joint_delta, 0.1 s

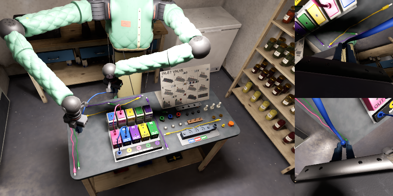R joints 102 50 -119 97 -87 68 -115, 828 -348 252, 5 -1 -100, 35 94 0, 13. L joints 98 11 -111 111 -79 73 66, 547 -143 251, -16 9 -98, -49 -87 0, 13. Torso joints 865. Base. Camera 1426 -118 1210, -64 14 -76, 13 99 8

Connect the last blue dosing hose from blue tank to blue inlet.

R501514513496572544526487 L519540497529438476472487 B500500500
